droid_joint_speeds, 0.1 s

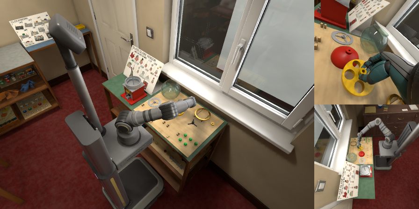R joints 54 59 50 93 -4 40 -66, 510 -16 884, -16 13 -98, 64 77 0, 11, tips 12 25 104, 20 50 106, 5 48 105. Torso joints 588. Base. Camera -232 -569 1920, 46 49 -74, 73 -68 0

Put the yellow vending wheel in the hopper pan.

[-0.21, -0.54, 0.24, 0.33, 0.20, -0.13, 0.49, 1.00, 0.000, 0.000, 0.000, 0.000, 0.000, 0.000, 0.000, 0.000, 0.000, 0.000, 0.000, 0.000, 0.00]
